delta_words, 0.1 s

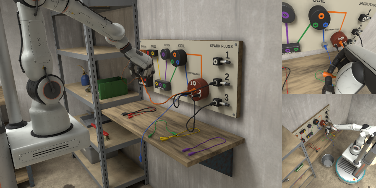R -13 279 1349, -8 93 37, 98 13 -12, 0, tips 24 51 153, 26 80 156, 9 64 89, -14 60 80, -31 59 73. Base. Camera 1315, -2 26 97, 100 7 0

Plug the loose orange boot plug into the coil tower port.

R right 6 up 40 near 9 tipaway 1 cw 9 tipleft 1t503522488i505478486m500500500r500500500l501500500 B500500500
